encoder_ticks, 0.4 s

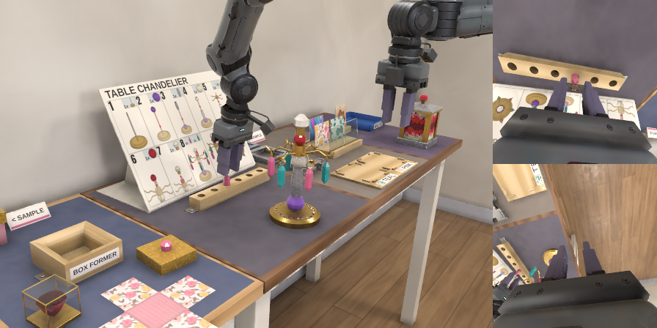R joints -37 21 -25 132 -28 -89 -25, 146 -138 233, 0 0 -100, -100 9 0, 31. L joints 47 -4 -90 33 -46 -27 114, 489 14 76, 13 0 -99, 3 100 0, 31. Torso joints 786. Base. Camera -203 854 483, 57 -75 -34, -79 -61 3
1622,2291,1764,3546,1731,1034,1766,31,2585,2005,1026,2424,1527,1735,3342,31,786,0,0,2048

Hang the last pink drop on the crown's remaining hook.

1622,2290,1765,3546,1731,1034,1766,31,2577,1990,1022,2389,1550,1748,3322,11,786,0,0,2048
